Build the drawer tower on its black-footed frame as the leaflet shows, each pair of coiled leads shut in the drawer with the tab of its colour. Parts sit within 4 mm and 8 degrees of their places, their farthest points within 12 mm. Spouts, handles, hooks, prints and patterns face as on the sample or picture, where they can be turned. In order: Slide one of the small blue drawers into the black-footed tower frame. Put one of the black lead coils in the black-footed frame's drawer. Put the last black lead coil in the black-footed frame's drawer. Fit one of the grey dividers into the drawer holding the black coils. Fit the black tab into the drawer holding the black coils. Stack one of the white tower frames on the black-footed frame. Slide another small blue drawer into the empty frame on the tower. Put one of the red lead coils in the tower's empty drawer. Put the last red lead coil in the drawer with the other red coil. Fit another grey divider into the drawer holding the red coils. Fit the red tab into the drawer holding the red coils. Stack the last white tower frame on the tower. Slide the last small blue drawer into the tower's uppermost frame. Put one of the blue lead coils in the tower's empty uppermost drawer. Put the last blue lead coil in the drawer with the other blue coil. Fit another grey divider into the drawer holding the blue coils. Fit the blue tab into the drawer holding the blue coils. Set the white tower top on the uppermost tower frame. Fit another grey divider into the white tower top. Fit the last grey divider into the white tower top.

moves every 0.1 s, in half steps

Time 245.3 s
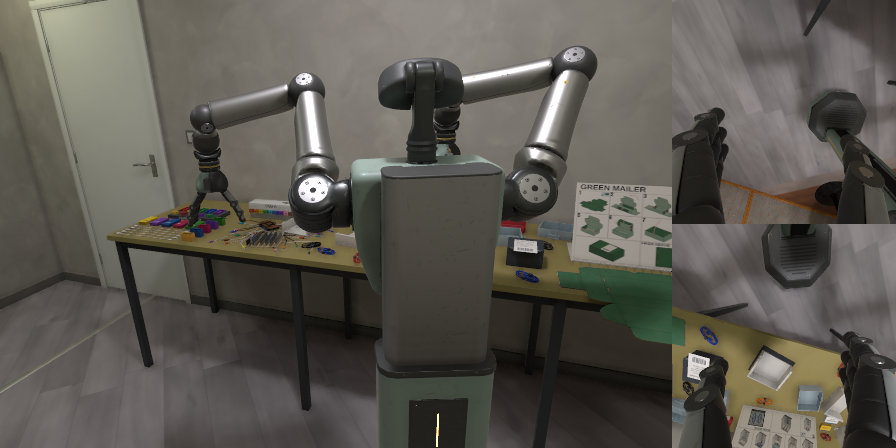C519 R578580548500600501400500501126t500425645i523574647m500574647r477574647e643497507 L407592539501600500600499499126t500576645i523426647m500426647r477426647e480504533

R501500498 L501498498
R501496498 L501494498
R502484496e499486502 L502484496e500488500
R502470496e499470502 L502470496e501472503
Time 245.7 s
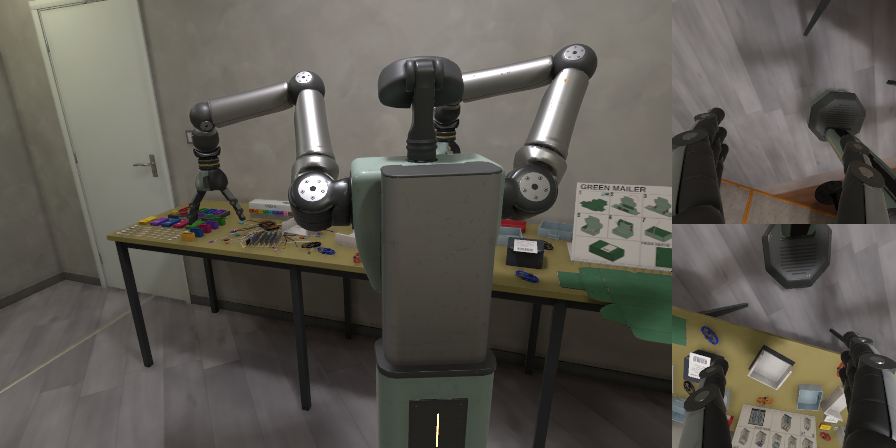C519 R578578548500600501400500501126t500425645i523574647m500574647r477574647e643496507 L407590539501600500600499499126t500576645i523426647m500426647r477426647e480503533

R502458496e499460502 L502458496e501460503
R502450496e497456501 L501450498e501456498
R501448498e498456499 L503446499e502454496
R501452498e497458501 L503452499e501458498
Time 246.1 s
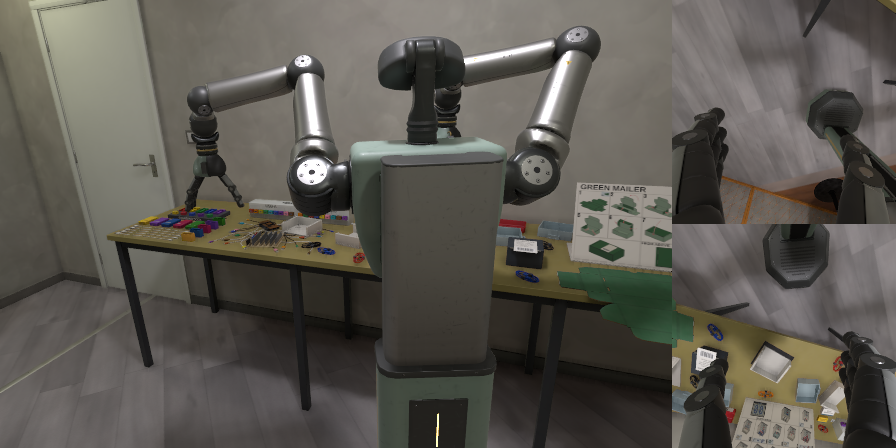C519 R578567548500600501400500501126t500425645i523574647m500574647r477574647e643487507 L407580539501600500600499499126t500576645i523426647m500426647r477426647e480493532

R503458499e499460502 L501458498e499462502
R503460499e499460502 L501458498e499460502
R501460498e498460504 L501458498e499460502
R502460496e498460504 L502460496e499462502
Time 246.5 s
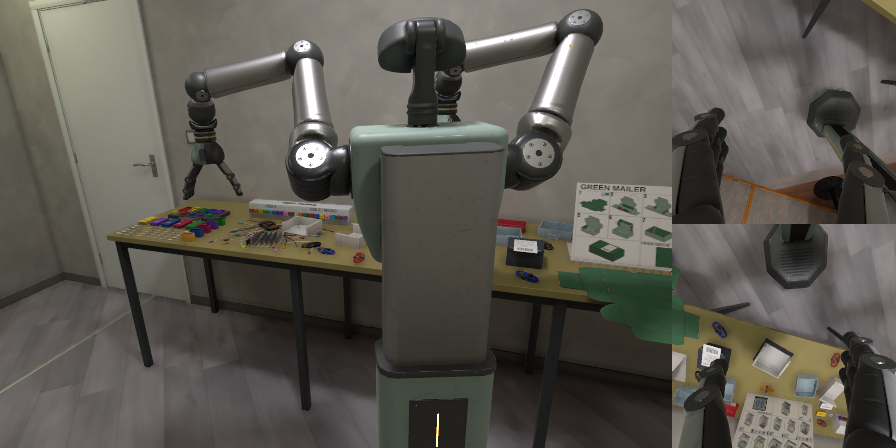C519 R578559548500600501400500501126t500425645i523574647m500574647r477574647e642478507 L407571539501600500600499499126t500576645i523426647m500426647r477426647e480485532

R502458496e499460502 L502458496e499460502
R502458496e499460502 L502458496e499460502
R501458498e498458504 L501456498e500460500
R501460498e498460504 L501458498e499460502
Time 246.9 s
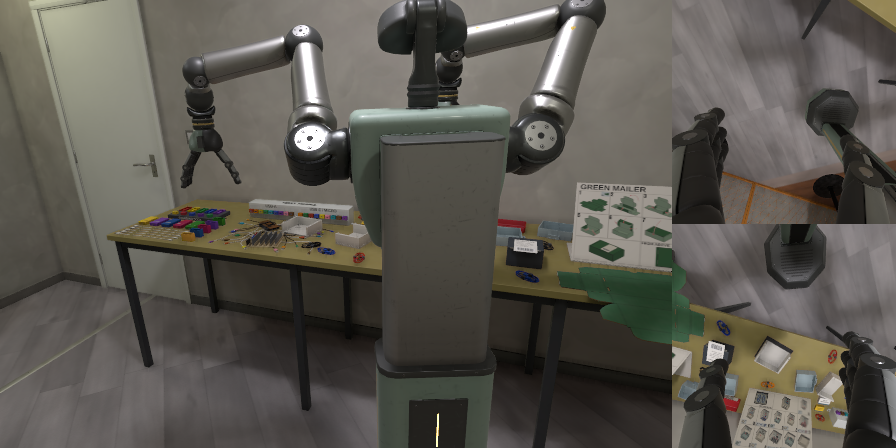C519 R578550548500600501400500501126t500425645i523574647m500574647r477574647e643469507 L406562539501600500600499499126t500576645i523426647m500426647r477426647e480476532

R501468498e500462506 L501466498e500464504
R502480496e500474506 L502480496e500476506
L503494497
hold
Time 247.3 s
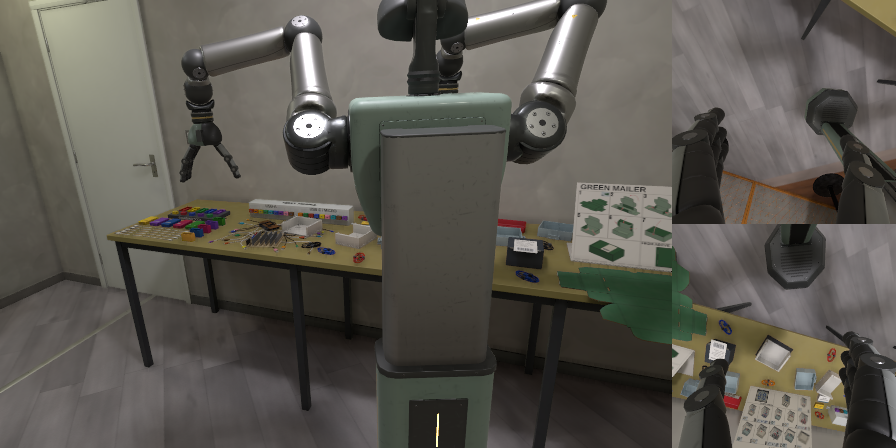C519 R578546548500600501400500502126t500425645i523574647m500574647r477574647e643464508 L407559539501600500600499499126t500576645i523426647m500426647r477426647e480471533

L501498498
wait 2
Rt500498499i500502499m500502499r500502499
Rt500492495i500508496m500508496r500508496
Rt500482489i500518490m500518490r500518490
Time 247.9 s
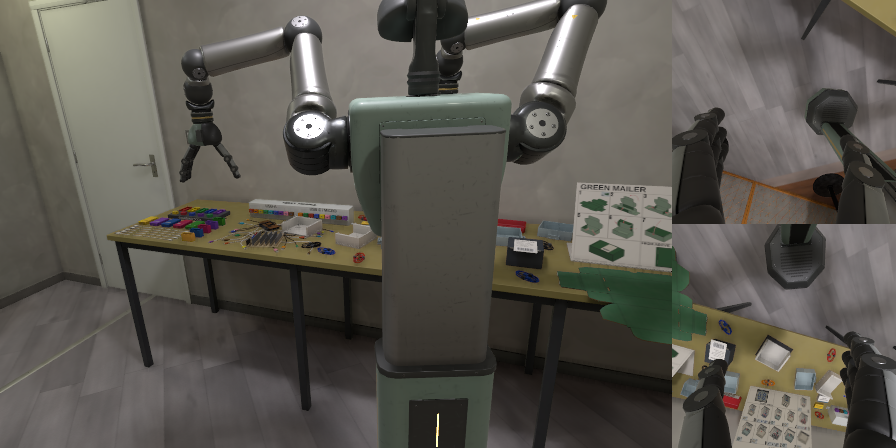C519 R578546548500600501400500501126t500423644i523576646m500576646r477576646e643464507 L406559539501600500600499499126t500576645i523426647m500426647r477426647e480471533

Rt500477483i500524485m500524485r500524485
Rt500479483i500521485m500521485r500521485
Ri500513490m500513490r500513490
hold
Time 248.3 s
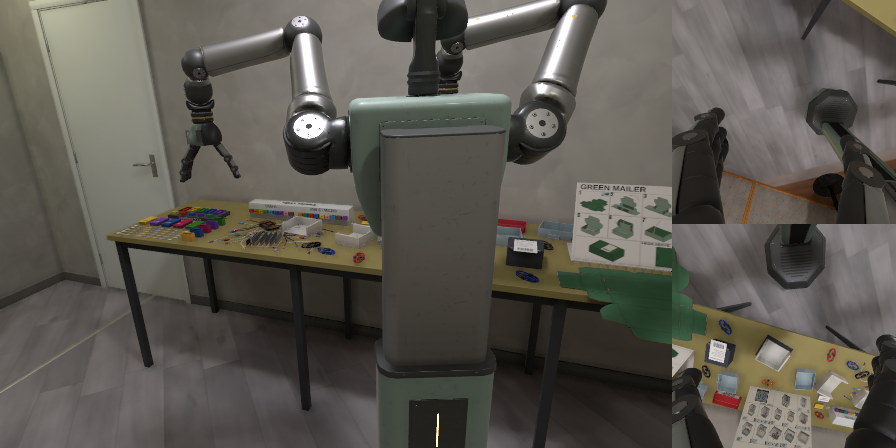C519 R578546548500600501400500501126t500401628i523600630m500600630r477600630e643464507 L406559539501600500600499499126t500576645i523426647m500426647r477426647e480471533

hold
hold
R498514506500502500500t500503503i500496502m500496502r500496502 L501498498500454500500
R492532514t500507507i500492505m500492505r500492505 L501498498500408500500
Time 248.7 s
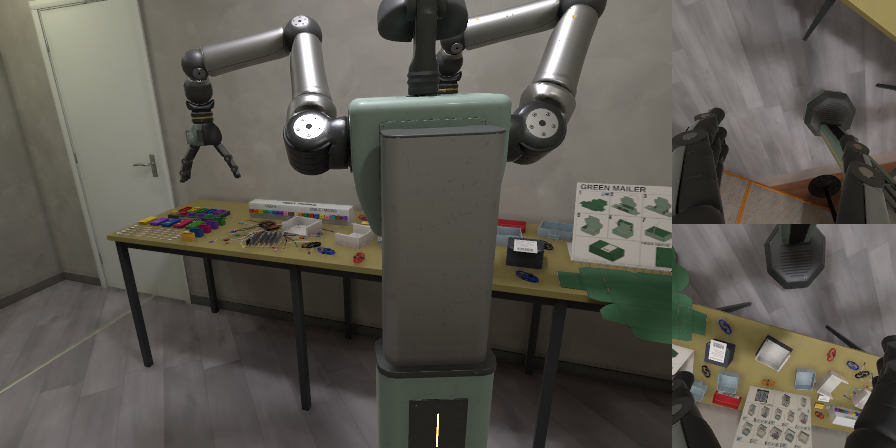C519 R578547548500600501400500502126t500398625i523601630m500601630r477601630e642464508 L406559539501600500599499512126t500576645i523426647m500426647r477426647e480470532

R484554524500504500500t500510509i500490506m500490506r500490506 L501498498500392500500e500478478
R480572533500508500500t500512510i500490507m500490507r500490507 L501498498500392500500
R476582538502508501500t500513510i500489508m500489508r500489508 L502498496500390500500
R475584540502508501500t500513509i500489507m500489507r500489507e466534562 L502498496500390500500
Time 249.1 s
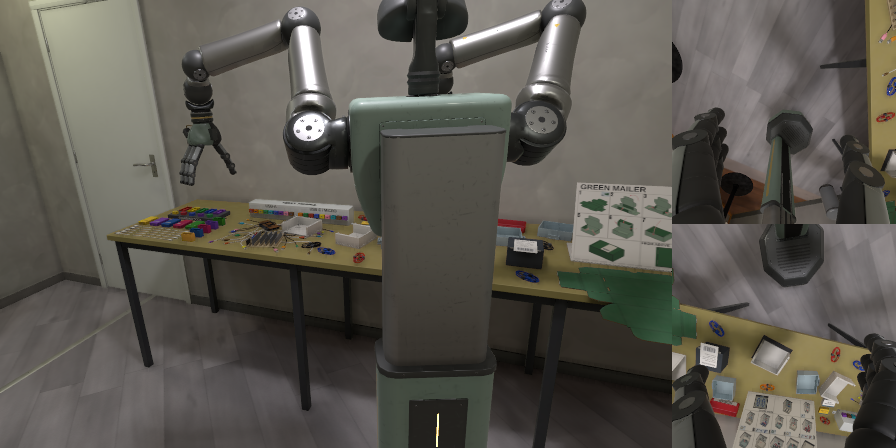C519 R573562556501600500400501507126t500409635i523589638m500589638r477589638e637470520 L407559539501600500560499580126t500576645i523426647m500426647r477426647e479466528

R475586540502508501500t500513509i500489507m500489507r500489507e460536561 L501496498501390503500
R475586540502508501500t500507505i500494504m500494504r500494504e460542561 L502498496500392500500
R475586540501508503500t500506503i500495503m500495503r500495503e461548558 L502498496500392500500
R475588540499508502500e458552556 L502498496500390500500
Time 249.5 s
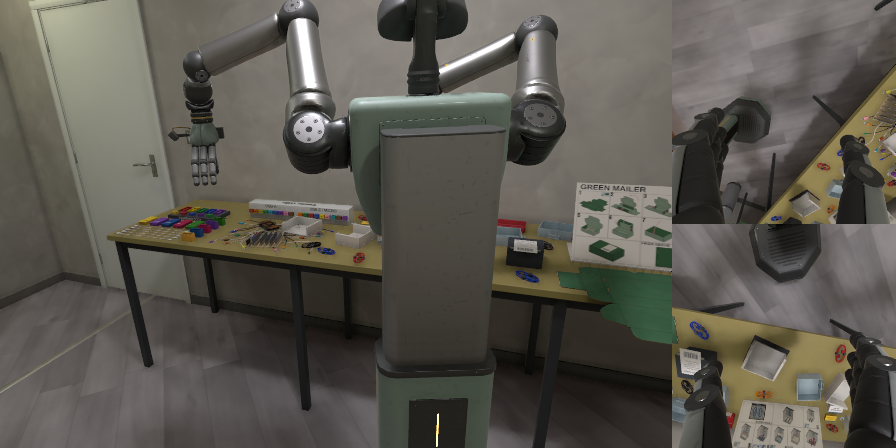C519 R567581565500600500401500513126t500420643i523579644m500579644r477579644e629478533 L406559538501600500482500598126t500576645i523426647m500426647r477426647e479461523

R477586540502508501500t500507503i500496501m500496501r500496501e457554552 L503496499500390500500
R477586540502508501500t500499500i500498501m500498501r500498501e456558549 L505498498500396500500
R475586540502508501500t500501501i500497502m500497502r500497502e456560545 L517504501500432500500
R477588540502508501500t500506502i500497502m500497502r500497502e455564542 L534510506500466500500
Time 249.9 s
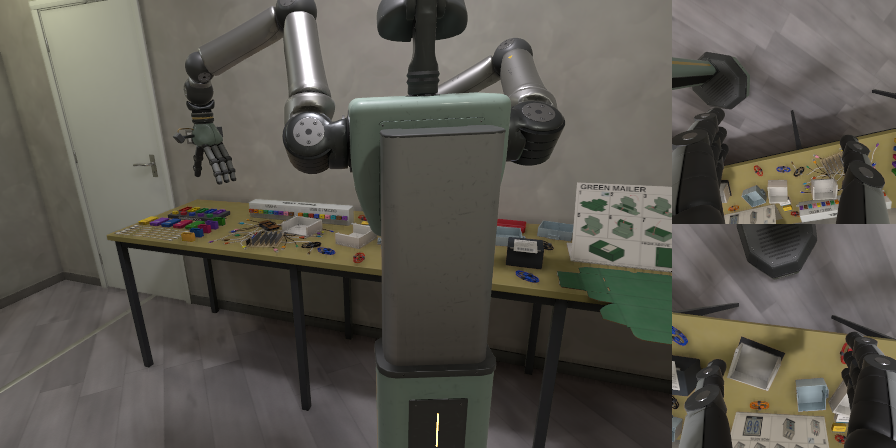C519 R562600575501600500402501519126t500422644i523576645m500576645r477576645e619490544 L408559539501600500423501564126t500576645i523426647m500426647r477426647e478458518

R476586542502508501500t500501500i500500501m500500501r500500501e456568538 L557520513499478502500
R476584542502508501500t500501500i500499500m500499500r500499500e461578536 L579530517499474502500
R477586540502508501500e465588533 L591534520500470500500
R477588540502510501500t500499500e459586526 L595534522502470501500
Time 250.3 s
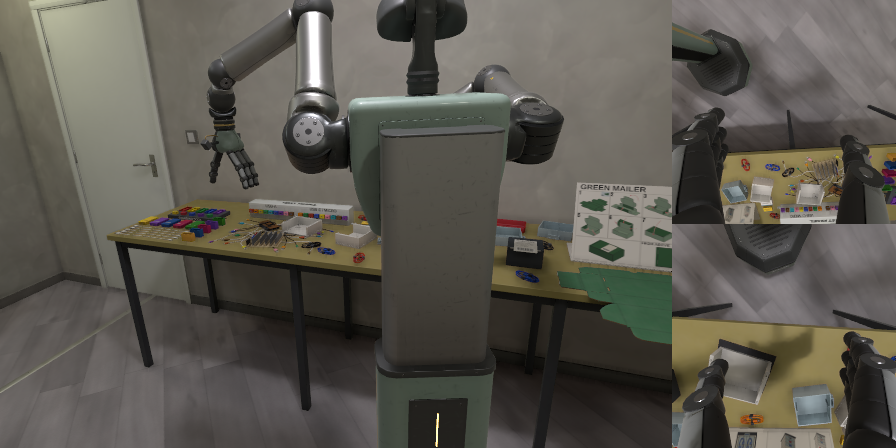C519 R556620584500600500403500525126t500425645i523574647m500574647r477574647e610507551 L423566543500600500412500547126t500576645i523426647m500426647r477426647e490458519

R476584538502508501500e457586519 L594536519502468501500e555504497
R477574536502506501500i500501500m500501500r500501500e460584514 L592536518501468498500
R482558527502506501500 L593536521501468498500
R489540517 L593536521500468500500e538500487
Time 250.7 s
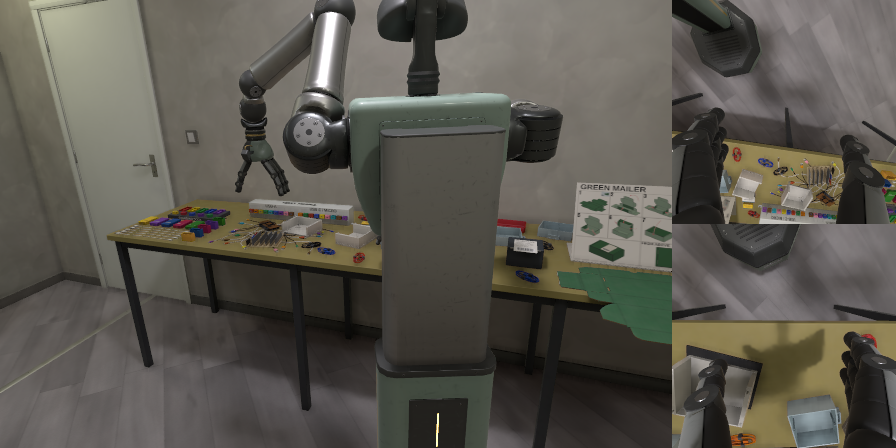C519 R551636593500600500405500530126t500424645i523575646m500575646r477575646e602523555 L443574548500600500403500525126t500576645i523426647m500426647r477426647e503460518

R497518507502502501500 L589534519500470500500e516488476
R500504500 L584530517503472499500e507488479
L566524512503478499500e501494487
L542514509501484498500e502498496
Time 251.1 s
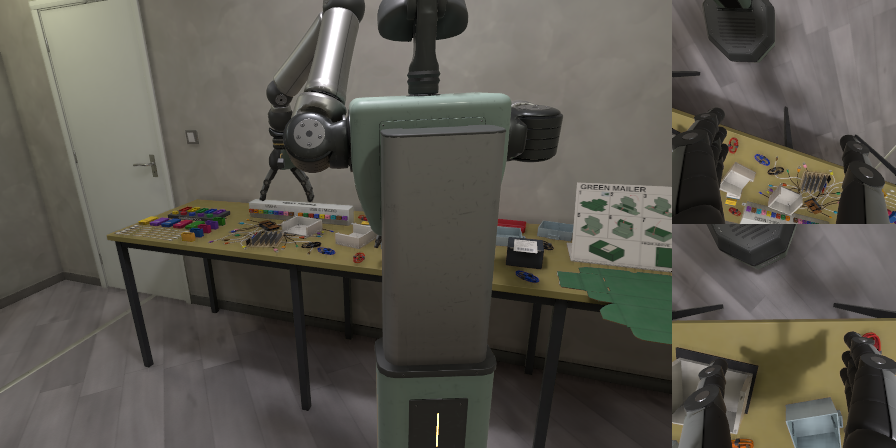C519 R551639594500600500405500531126t500424645i523575646m500575646r477575646e600526555 L460581551499600500400499505126t500576645i523426647m500426647r477426647e506457513

L522506505e501502503
Le498502504
L501500498500500500500
hold
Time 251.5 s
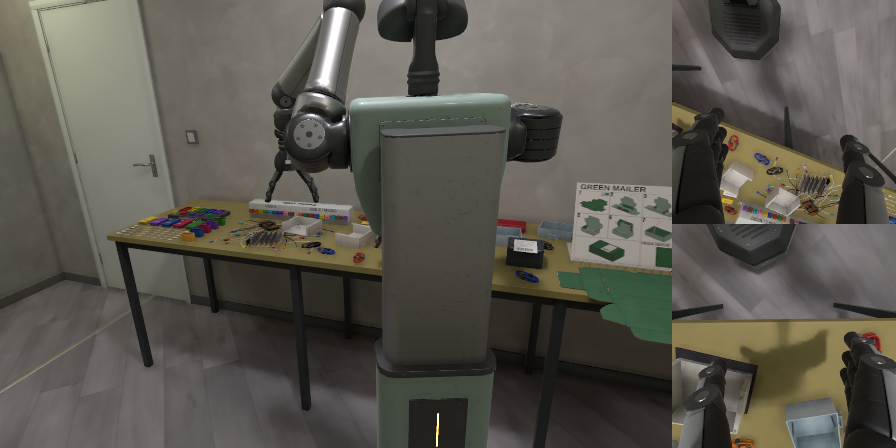C519 R550639594500600501405500531126t500424645i523575646m500575646r477575646e600526555 L463582552500600500400500501126t500576645i523426647m500426647r477426647e507458513

hold
hold
R502496496 L502496496
L502496494
hold
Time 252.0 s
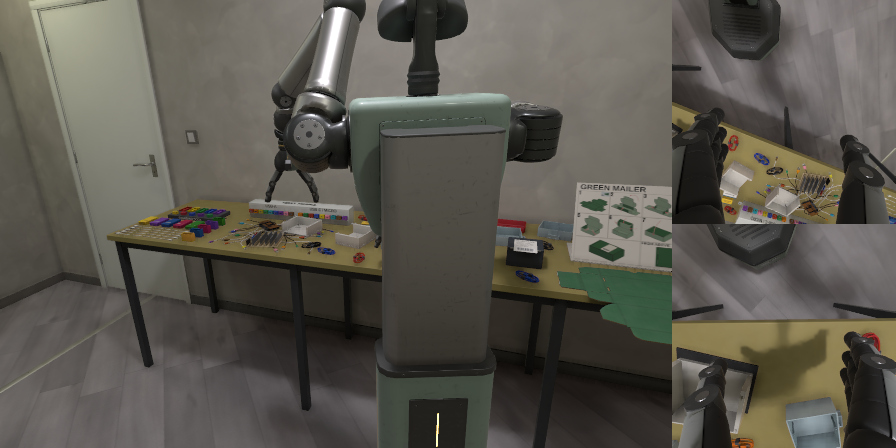C519 R551639594500600501405500531126t500424645i523575646m500575646r477575646e600525555 L463582552500600500400500501126t500576645i523426647m500426647r477426647e507458512

hold
hold
B502499501
B509495504
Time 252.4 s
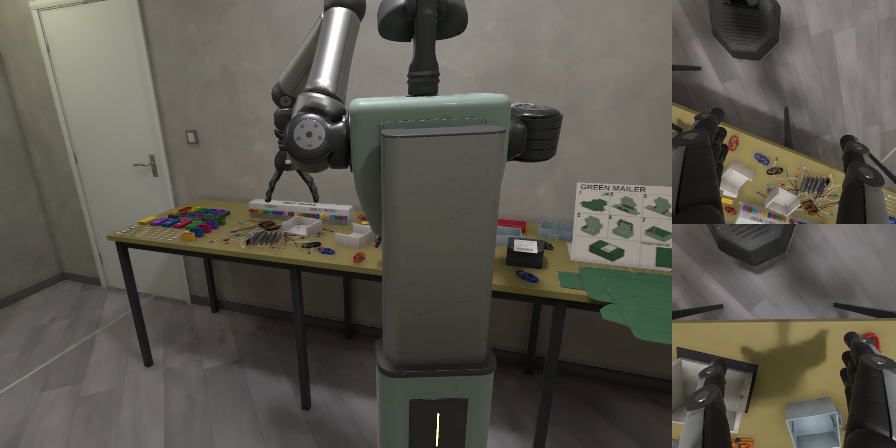C519 R550638594500600501405500531126t500424645i523575646m500575646r477575646e600525555 L463581552500600500400500501126t500576645i523426647m500426647r477426647e507458512

R503498499 B518488508
B528482512
B536478516
R506502502 B543474519
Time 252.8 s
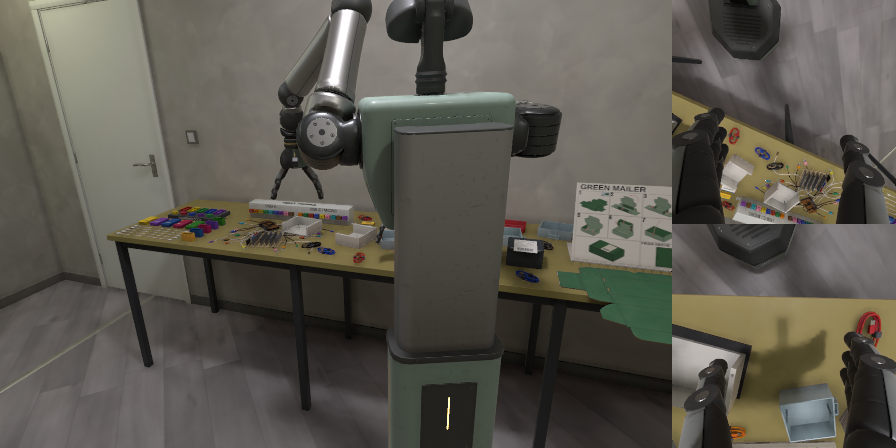C519 R553638607500600501404500527126t500424645i523575646m500575646r477575646e604526568 L467581562500600500400500497126t500576645i523426647m500426647r477426647e512458522

B547472521
B550471522
R498496495500500500500 B550470523
B548471522
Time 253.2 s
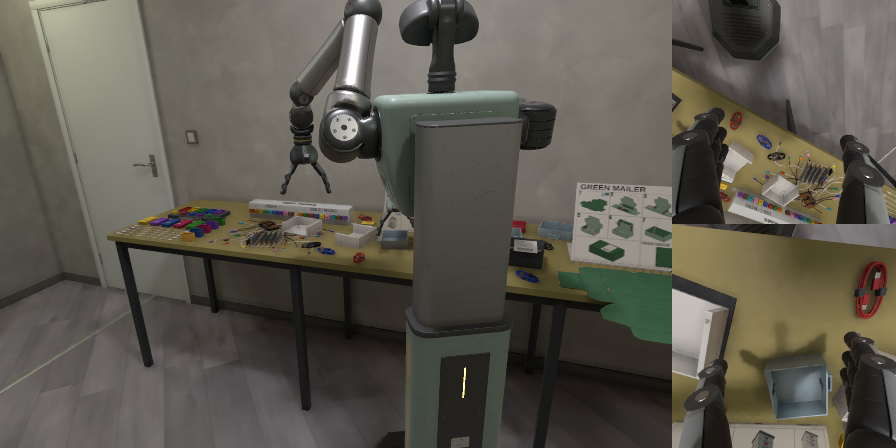C519 R555639629500600500402500521126t500424645i523575646m500575646r477575646e608525593 L472582578500600500400500490126t500576645i523426647m500426647r477426647e520458541

B544474519
R502496494 B539477517
B532480514
B523486511
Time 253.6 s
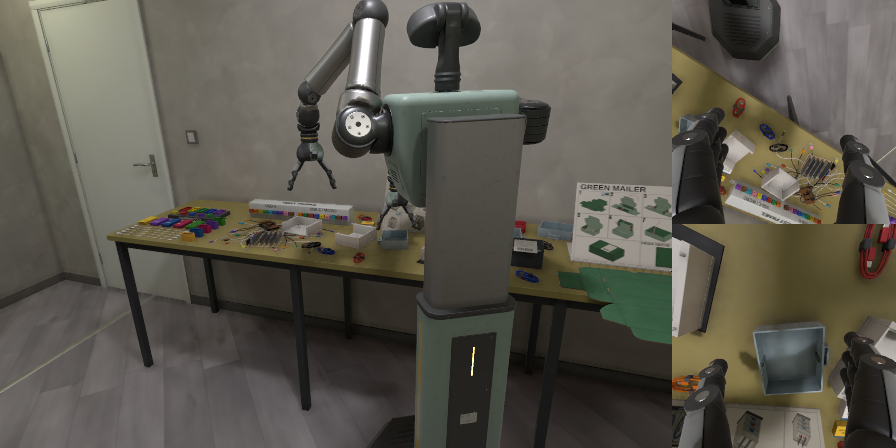C519 R557639646500600500401500516126t500424645i523575646m500575646r477575646e612525613 L476582591500600500401500485126t500576645i523426647m500426647r477426647e526457557

B514492506
hold
hold
hold
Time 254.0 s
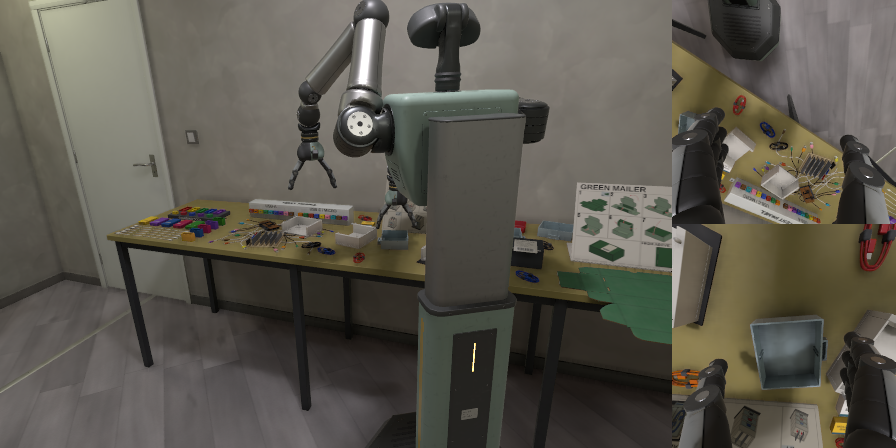C519 R556638647500600500401500515126t500424645i523575646m500575646r477575646e612525617 L476581591500600500401500485126t500576645i523426647m500426647r477426647e527457560

hold
hold
hold
R502500501
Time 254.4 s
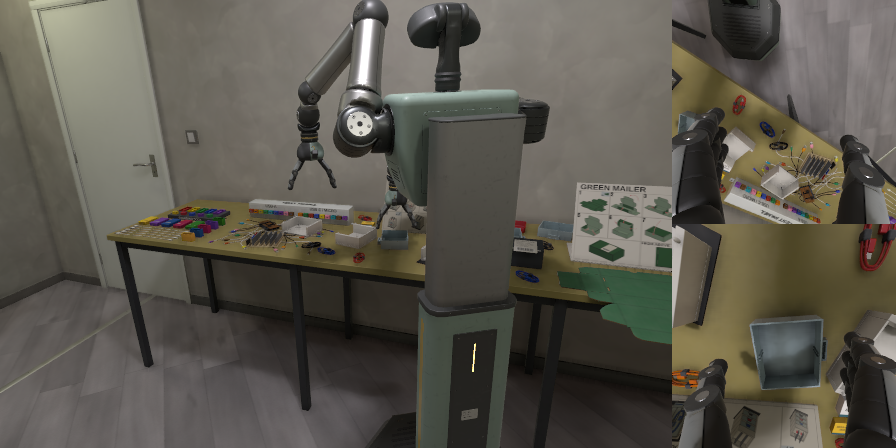C519 R556639648500600500401500515126t500424645i523575646m500575646r477575646e612525617 L476582592500600500401500485126t500576645i523426647m500426647r477426647e526458560

hold
hold
hold
R501510507
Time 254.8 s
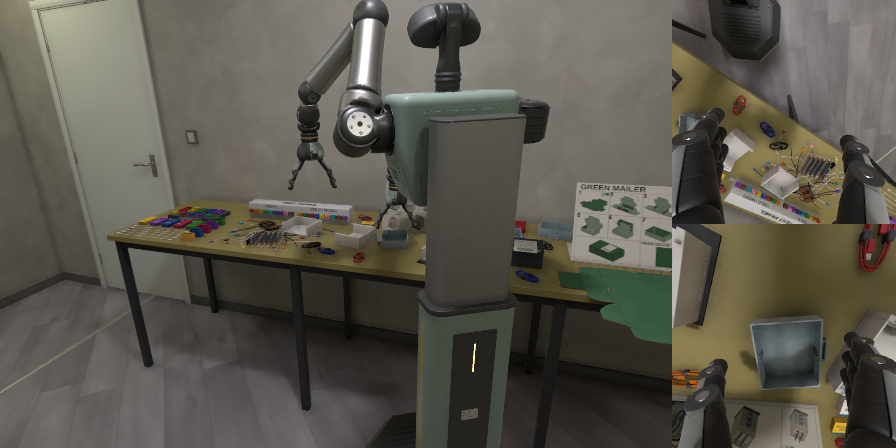C519 R556639648500600500401500515126t500424645i523575646m500575646r477575646e612525617 L476581592500600500401500485126t500576645i523426647m500426647r477426647e526457560

R499524517e487534499
R499538523e481550499
R498544525503502499500e477552493
R501544518e482552492
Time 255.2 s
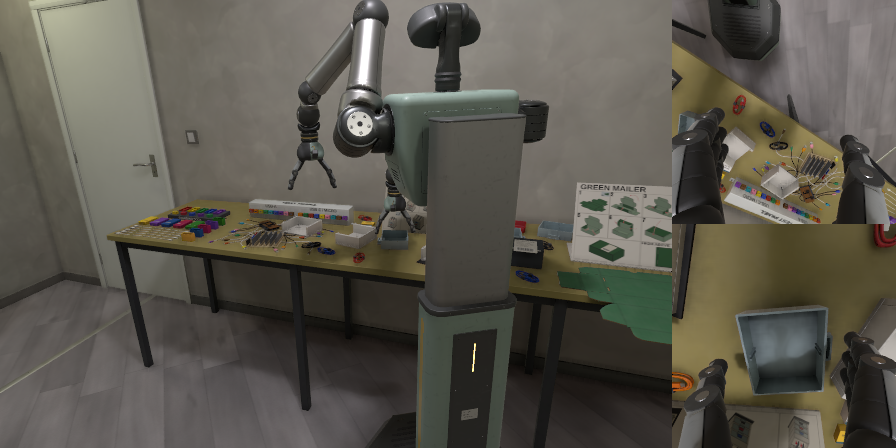C519 R556647653501600501401500516126t500424645i523575646m500575646r477575646e608534617 L476582592500600500401500485126t500576645i523426647m500426647r477426647e526458560

R502538505e490548494
R503530499
R501522498
R503512499
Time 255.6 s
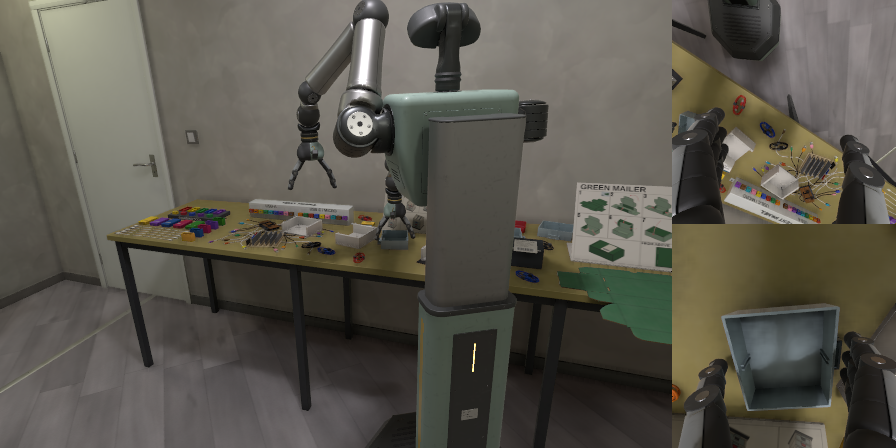C519 R556654654501600501401500516126t500424645i523575646m500575646r477575646e607541616 L476581592500600500401500485126t500576645i523426647m500426647r477426647e526458560

hold
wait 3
Rt500504500i500496500m500496500r500496500
Rt500507500i500492500m500492500r500492500
Rt500510500i500490500m500490500r500490500
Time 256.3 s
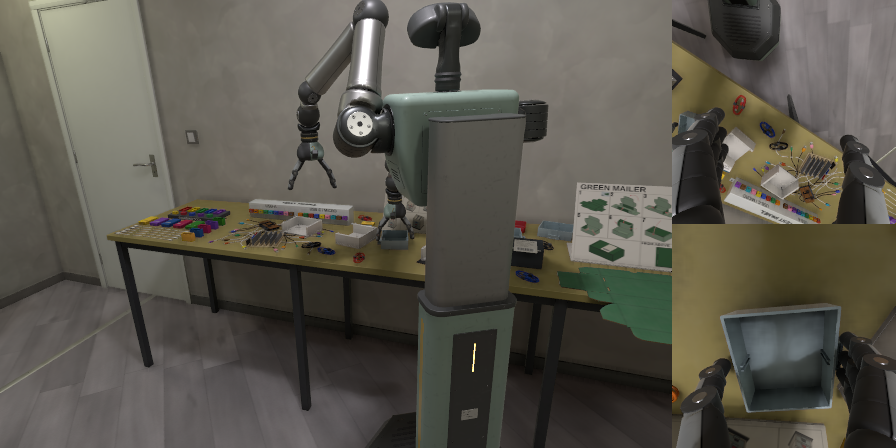C519 R556654654501600501401500516121t500429645i523568647m500568647r477568647e607542616 L476582592500600500401500485126t500576645i523426647m500426647r477426647e526458560

Rt500511500i500490500m500490500r500490500
Rt500510500i500495500m500495500r500495500
Ri500496500m500495500r500495500
Rt500497500i500499500m500499500r500499500
Rt500501502i500497501m500497501r500497501
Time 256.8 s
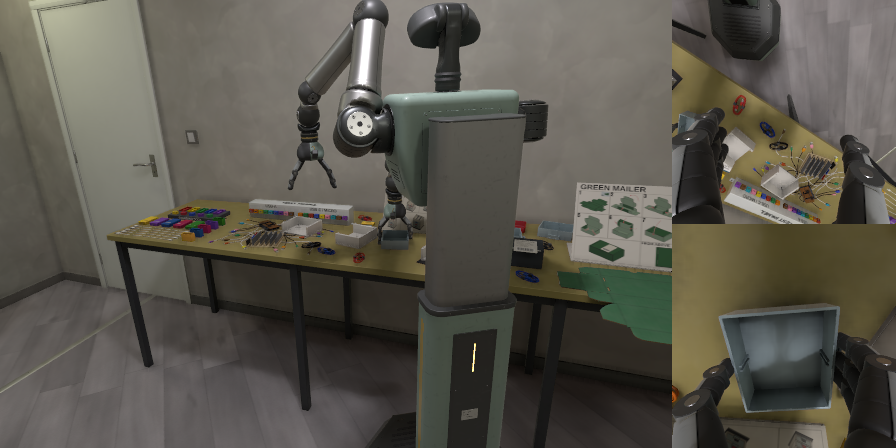C519 R556654654501600501401500516110t500435645i523562647m500562646r477562646e607542616 L476582592500600500401500485126t500576645i523426647m500426647r477426647e526458560

Rt500506503i500496501m500496501r500496501
Rm500497501r500497501
R501490498t500510501i500494500m500495500r500495500
R501474498
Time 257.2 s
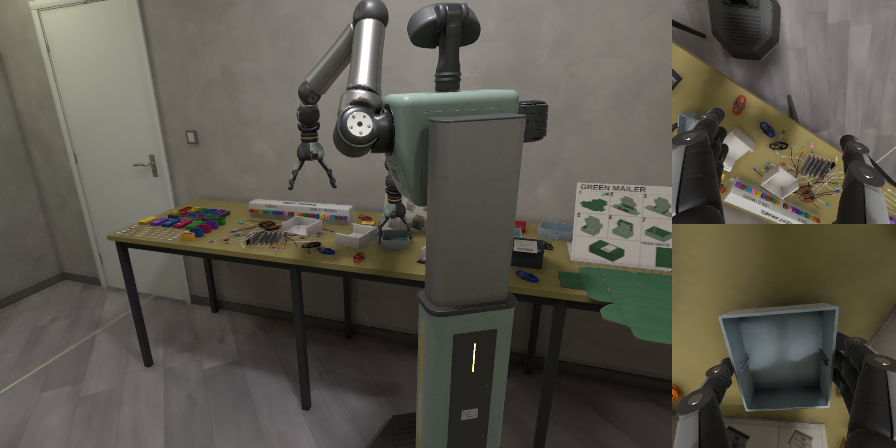C519 R556653654501600501401501516108t500435646i523561647m500561647r477561647e607541616 L476582592500600500401500485126t500576645i523426647m500426647r477426647e526458560

R501456498
R501442498i500495501
R504438495
R506438492
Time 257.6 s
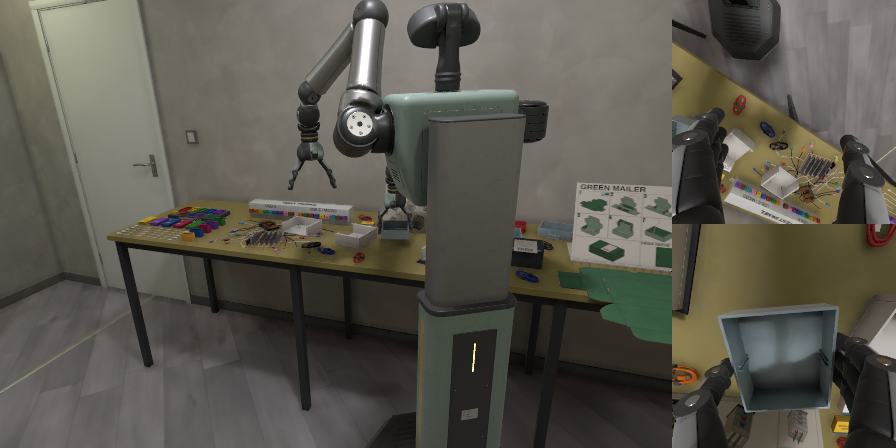C519 R556641653501600502401500516108t500435645i523561646m500561646r477561646e610534617 L476582592500600500401500485126t500576645i523426647m500426647r477426647e526458560

R510448480500494500500
R516464466497484501500e528464505
R528476447498476499500
R538484429500470500500
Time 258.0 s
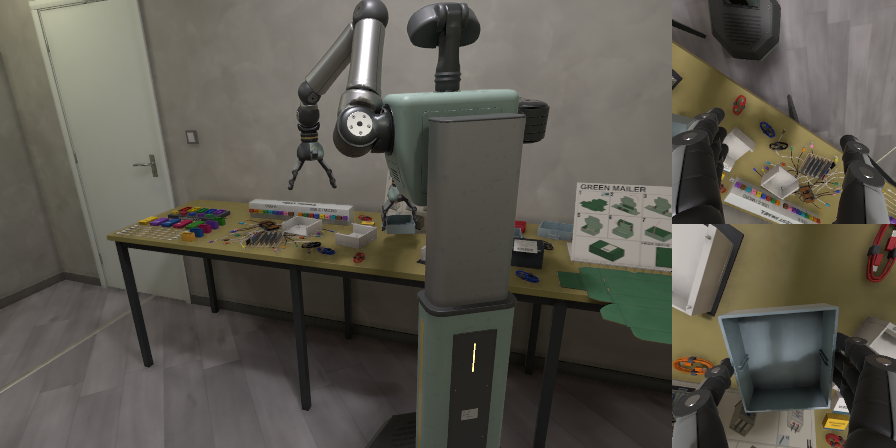C519 R560634645501600501400500503108t500435645i523561646m500561646r477561646e618526618 L476582592500600500401500485126t500576645i523426647m500426647r477426647e526457560

R542488420499466502500
R543490416499464502500
R543492416500464500500e544480499
R542494418498466499500e534478497
